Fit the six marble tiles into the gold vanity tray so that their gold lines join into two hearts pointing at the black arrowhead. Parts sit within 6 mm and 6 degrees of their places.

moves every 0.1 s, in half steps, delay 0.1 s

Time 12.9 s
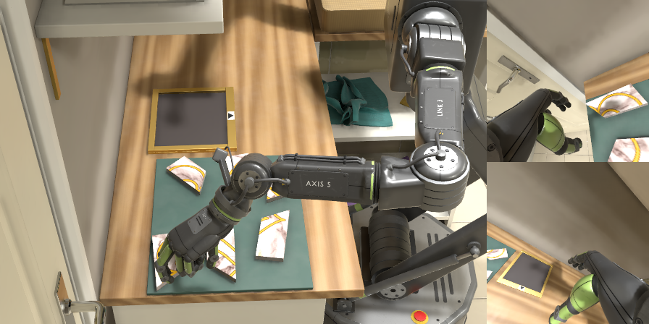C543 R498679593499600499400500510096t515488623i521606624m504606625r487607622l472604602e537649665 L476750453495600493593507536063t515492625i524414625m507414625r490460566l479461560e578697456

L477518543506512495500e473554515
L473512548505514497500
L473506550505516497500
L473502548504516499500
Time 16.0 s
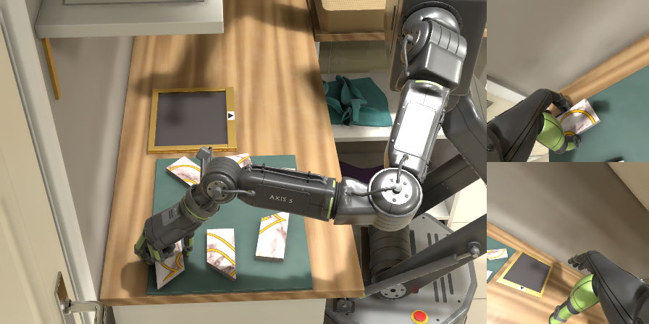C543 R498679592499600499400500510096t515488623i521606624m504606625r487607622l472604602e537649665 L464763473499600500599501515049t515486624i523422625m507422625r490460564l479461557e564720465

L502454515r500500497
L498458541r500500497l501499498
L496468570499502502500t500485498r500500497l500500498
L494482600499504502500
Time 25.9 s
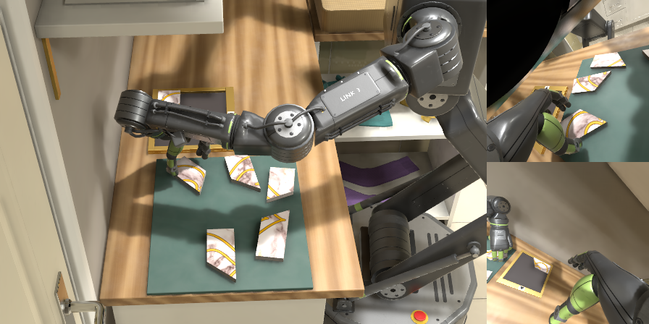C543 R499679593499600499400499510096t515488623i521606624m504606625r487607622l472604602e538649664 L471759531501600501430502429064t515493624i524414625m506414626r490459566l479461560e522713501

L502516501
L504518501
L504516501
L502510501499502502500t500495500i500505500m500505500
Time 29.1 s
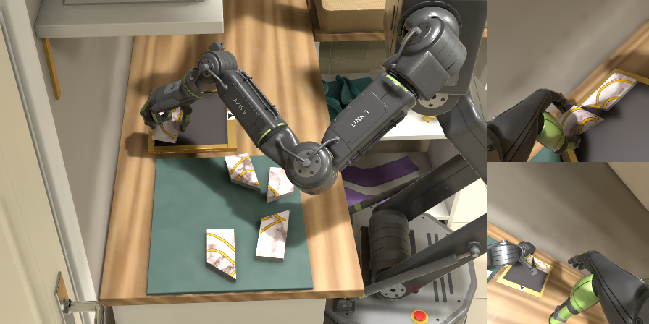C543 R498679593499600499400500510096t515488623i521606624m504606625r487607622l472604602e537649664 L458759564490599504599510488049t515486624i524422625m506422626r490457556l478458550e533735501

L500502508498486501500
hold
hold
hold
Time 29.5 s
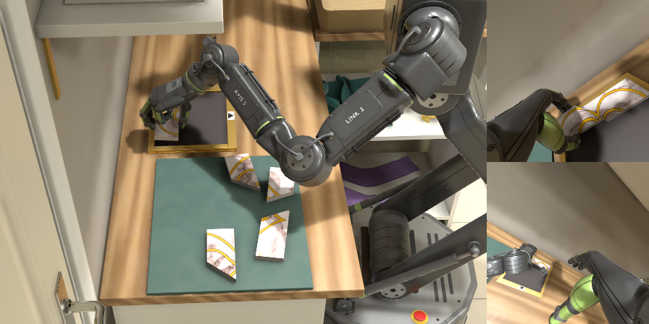C543 R499679593499600499400499510096t515488623i521606624m504606625r487607622l472604602e537649664 L457760566489599501599511503049t515486624i524422625m506422626r490457556l478458550e531737507

hold
hold
L502498501
hold
Lt502485498i500507500
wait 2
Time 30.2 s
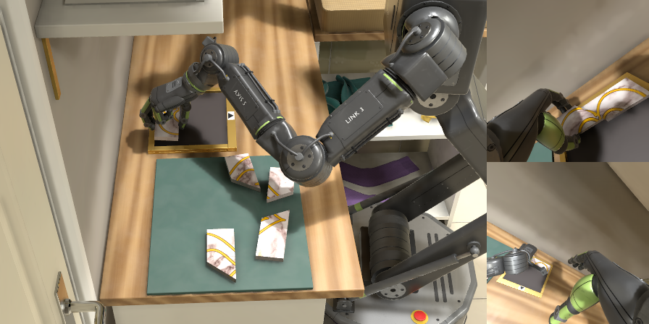C543 R499679593499600499400499510096t515488623i521606624m504606625r487607622l472604602e537649664 L457761566489599501599511503049t516486624i524422625m507422626r490457556l478458550e531737507

L503500503499500502500
L505502504498500501500
L503506503
L502508501
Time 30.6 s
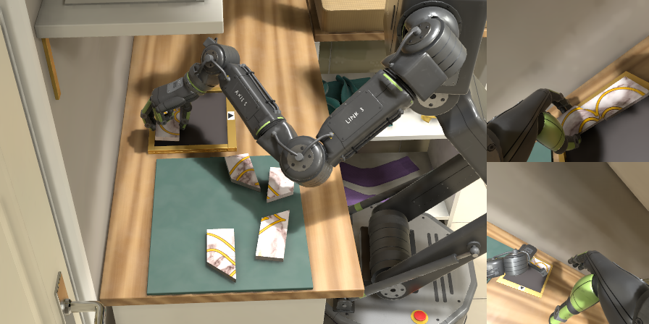C543 R499679593499600499400499510096t515488623i521606624m504606625r487607622l472604602e537649664 L457761566488599500599512503049t516486624i524422626m507423626r490457556l478458550e532737507

L502512501
L502512501
L502510501
L502506501
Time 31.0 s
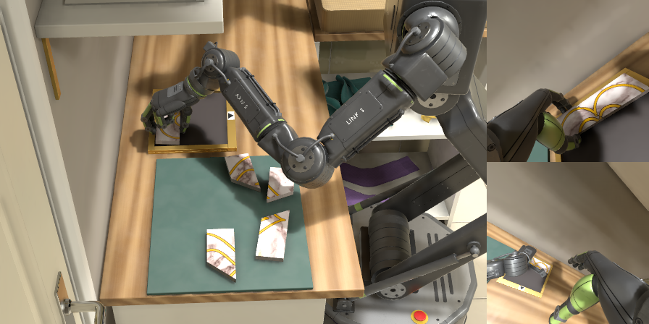C543 R499679593499600499400499510096t515488623i521606624m504606625r487607622l472604602e537649664 L457764566488599500599512503049t516486624i524422626m507423626r490457556l478458550e532738507

hold
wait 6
L500500500t500492499i500503499m500504499
Lt500501500i500501500m500501500
Lt500502500i500498500m500498500
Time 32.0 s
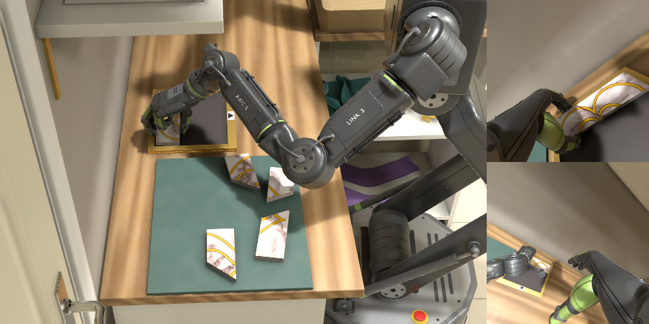C543 R499679593499600499400499510096t515488623i521606624m504606625r487607622l472604602e537649664 L457765566488599500599512503049t516487624i524422626m507423626r490457556l478458550e533739507

L500498500t500504500i500496500m500496500
Lt499507500i500491500m500491500r500501502l500501501
L500498500t499508500i500493500r500502506l500501503
L498498501t498507500i499497500m500496500r500501505l501502506
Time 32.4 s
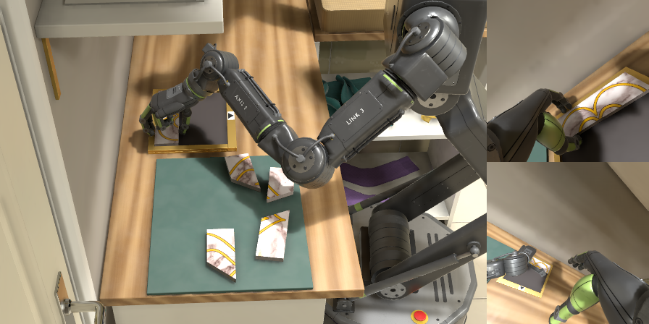C543 R498679593499600499400500510096t515488623i521606624m504606625r487607622l472604602e537649664 L456765566489599500599511503057t517489624i524417626m507417626r490458556l478459551e532739507

L496498501t498506500r500501503
L496498501r500500502l500500502
Lr500500502l500500502
Lr500500502
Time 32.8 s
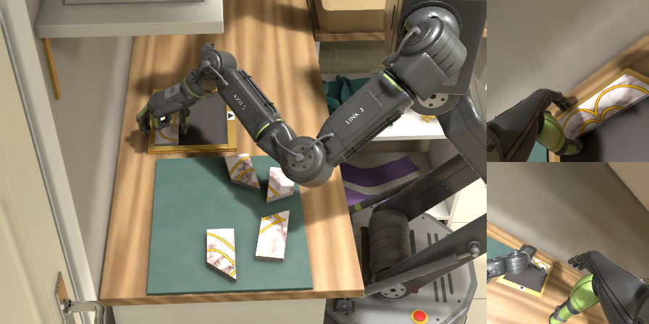C543 R499679593499600499400499510096t515488623i521606624m504606625r487607622l472604602e537649664 L455765566489599500599511503067t515495624i523414626m507413626r490459561l478461556e532738508

L502494501499500502500t498501500r500500502
L504486501t498500500r500500502l500500502
L504474501t500497500r500500502
L502462499500502500500t501496500
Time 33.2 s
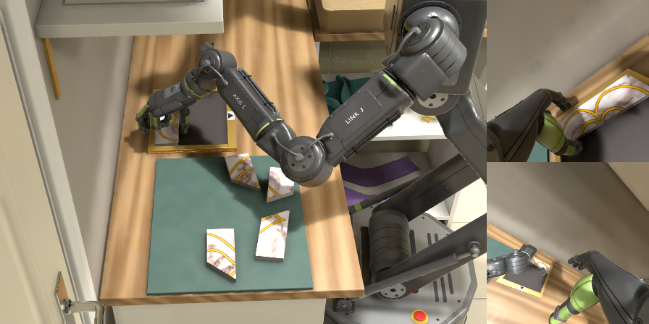C543 R499679593499600499400499510096t515488623i521606624m504606625r487607622l472604602e537649664 L455764566488599500599512503068t514497624i523414626m507413626r490459564l478461558e532738508

L505454497500508500500r500501501l501500501
L515458490498528499500
L526470481499550498500
L538482471501570496500
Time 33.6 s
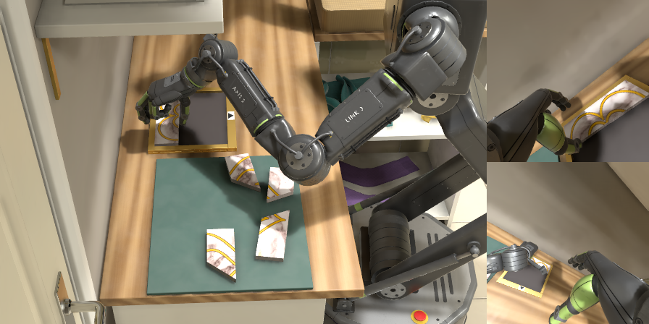C543 R498679593499600499400500510096t515488623i521606624m504606625r487607622l472604602e537649664 L457756565488599500599512493064t515493624i523414626m507413626r490460566l479461560e531735505

L546494465499584496500
L549498462499594498500
L548498464501596498500
L548496464499594498500
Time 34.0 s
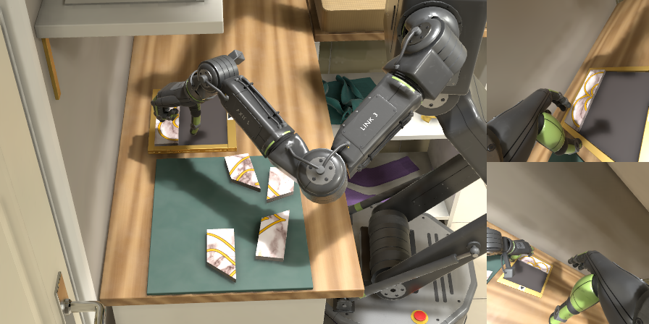C543 R499679592499600499400499510096t515488623i521606624m504606625r487607622l472604602e537649664 L466754558492600505578509438064t515493624i523414626m507413626r490460566l479461560e538729488

L547496466499594498500
L549498466499596498500
L549498466499596498500
L549498466497596497500
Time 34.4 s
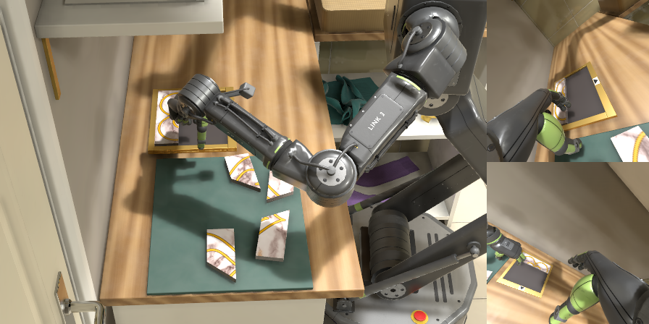C543 R498679593499600499400499510096t515488623i521606624m504606625r487607622l472604602e537649665 L476754550498600507519507402064t515493624i523414626m507413626r490460566l479461560e540724483

L551502467496596499500
L551506467496596499500
L551510467496596501500e473474515
L549512466496592501500e477454500
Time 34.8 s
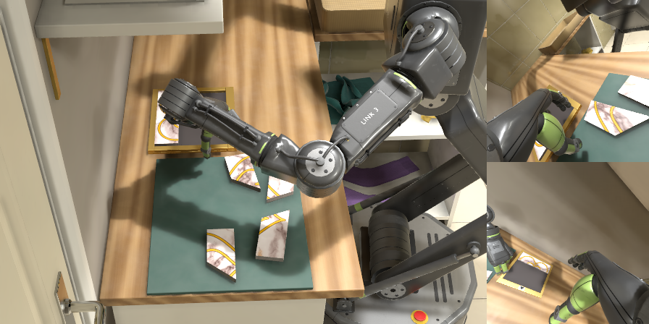C543 R498679593499600499400499510096t515488623i521606624m504606625r487607622l472604602e537649665 L487755542501600505450505414064t515493624i523414626m507413626r490460566l479461560e534722487

L547512466496588501500e481446494
L539510472498574499500e484454497
L531510480498558499500e490468499
L520508487498536499500e494478498
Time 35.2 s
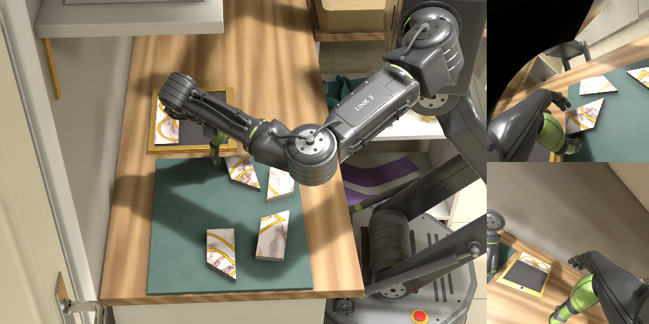C543 R499679593499600499400499510096t515488623i521606624m504606625r487607622l472604602e538649664 L496757535502600502408503461064t515493624i523414626m507413626r490460566l479461560e531712486

L510504493498518499500e496488501
L504500499e498494501
hold
hold
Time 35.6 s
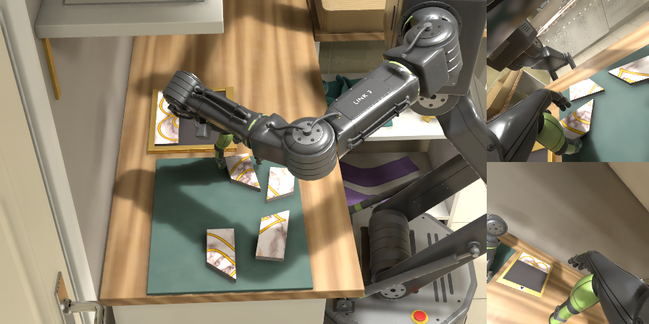C543 R499679593499600499400500510096t515488623i521606624m504606625r487607622l472604602e537649664 L499759533502600501403502478064t515493624i523414626m507413626r490460566l479461560e530709486

hold
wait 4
L504504501499502502500
L504510501e498496501
L504516501e498492499
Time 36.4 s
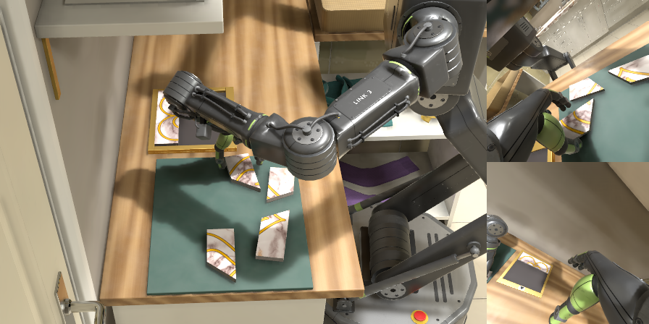C543 R499679593499600499400499510096t515488623i521606624m504606625r487607622l472604602e537649664 L499760533502600501402502479064t515493624i523414626m507413626r490460566l479461560e530709486

L503516503499500502500e495494503
L504514501
L502510501t500495500i500504500m500505500
L502508501
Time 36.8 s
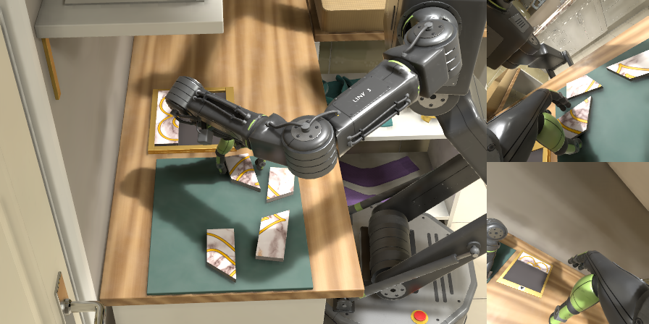C543 R498679593499600499400499510096t515488623i521606624m504606625r487607622l472604602e537649664 L499764533501600500402501479064t515493624i523414626m507414626r490460566l479461560e530708485

L501506502t500495500i500504500m500505500
Lt500496500i500504500m500506500
Lt500496500i500504500m500506500
Lt500496500i500505500m500502500
